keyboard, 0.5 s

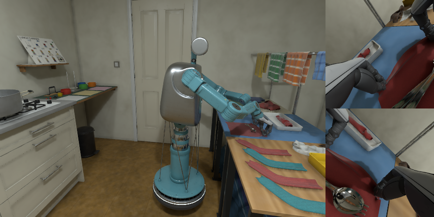R 708 527 1135, 0 100 0, 98 0 -20, 0, tips 14 44 124, 20 50 126, 5 47 125. L 747 526 1324, 0 100 0, -98 1 20, 0, tips 12 -39 125, 21 -46 124, 6 -48 126. Base. Camera 1322, 0 29 96, 100 0 0

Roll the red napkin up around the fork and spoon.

R> a7 r18 L> a8 r19 w3
